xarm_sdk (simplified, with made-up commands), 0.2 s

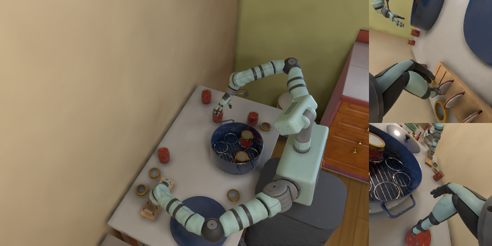R 497 -238 1006, 0 1 -100, 48 88 1, 81, tips 13 -10 103, 18 89 104, 3 89 105. L 604 314 926, 42 0 -91, 1 100 0, 22, tips 12 -22 105, 18 -56 106, 4 -57 106. Base. Camera 105 937 2345, 32 -57 -76, -90 -44 -4
right.set_servo_cartesian([496.6, -238.0, 1006.4, 179.7, -0.4, 151.4])
right.set_gripper_position(850)
right.move_thumb(13.4, -10.3, 103.3)
right.move_index(17.7, 88.9, 104.3)
right.move_middle(3.2, 89.1, 105.3)
left.set_servo_cartesian([603.9, 314.5, 925.9, 179.9, 24.6, 179.3])
left.set_gripper_position(231)
left.move_thumb(12.3, -22.3, 104.5)
left.move_index(17.6, -56.5, 105.5)
left.move_middle(3.5, -57.1, 105.6)
base.move(0.0, 0.0, 0.0)

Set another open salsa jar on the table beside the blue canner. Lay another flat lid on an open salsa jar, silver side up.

right.set_servo_cartesian([532.9, -277.9, 983.8, 180.2, 0.0, 147.4])
right.move_thumb(13.3, -10.5, 103.7)
right.move_index(17.6, 88.7, 104.4)
right.move_middle(3.3, 89.3, 105.3)
left.set_servo_cartesian([604.0, 314.6, 925.9, 180.0, 24.6, 179.3])
left.set_gripper_position(233)
left.move_thumb(12.4, -22.0, 104.6)
left.move_index(17.6, -56.9, 105.9)
left.move_middle(3.6, -57.0, 105.6)
base.move(0.0, 0.1, 0.0)
